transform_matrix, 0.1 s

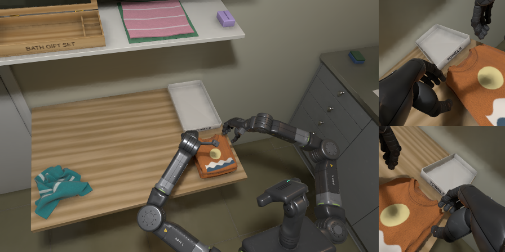R 656 -56 121, 0 17 -99, 97 24 4, 41, tips 15 19 125, 21 75 125, 4 75 125, -12 75 122, -28 77 109. L 649 125 121, 3 -16 -99, -94 34 -8, 41, tips 15 -19 124, 21 -75 126, 4 -75 125, -13 -75 122, -28 -77 109. Base. Camera -48 537 1244, 56 -30 -77, -36 -93 9
right matrix: -0.239 0.971 -0.001 0.656 0.957 0.236 0.171 -0.056 0.167 0.040 -0.985 0.121; gripper: 0.041; thumb: 0.015 0.019 0.125; index: 0.021 0.075 0.125; middle: 0.004 0.075 0.125; ring: -0.012 0.075 0.122; little: -0.028 0.077 0.109
left matrix: -0.347 -0.937 0.030 0.649 -0.927 0.338 -0.163 0.125 0.143 -0.085 -0.986 0.121; gripper: 0.041; thumb: 0.015 -0.019 0.124; index: 0.021 -0.075 0.126; middle: 0.004 -0.075 0.125; ring: -0.013 -0.075 0.122; little: -0.028 -0.077 0.109
base: 0.000 0.000 0.000

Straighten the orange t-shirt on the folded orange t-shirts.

right matrix: -0.258 0.966 0.009 0.661 0.958 0.255 0.130 -0.046 0.124 0.043 -0.991 0.109; gripper: 0.043; thumb: 0.015 0.018 0.125; index: 0.021 0.076 0.125; middle: 0.004 0.076 0.125; ring: -0.012 0.076 0.122; little: -0.028 0.078 0.109
left matrix: -0.373 -0.927 0.037 0.656 -0.922 0.365 -0.131 0.110 0.108 -0.083 -0.991 0.108; gripper: 0.042; thumb: 0.015 -0.018 0.124; middle: 0.004 -0.076 0.125; little: -0.028 -0.078 0.109
